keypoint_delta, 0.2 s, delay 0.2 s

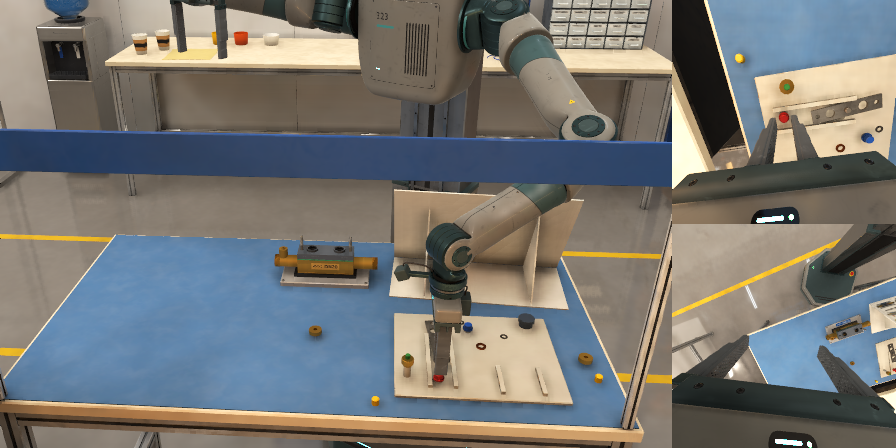R -340 370 1705, 0 100 0, 83 0 -55, 128. L 202 834 1046, 0 100 0, 8 0 100, 26. Base. Camera 889, 0 45 89, 100 0 0

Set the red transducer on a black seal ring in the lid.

R500500500 L500504501499500498500500498 B500500500
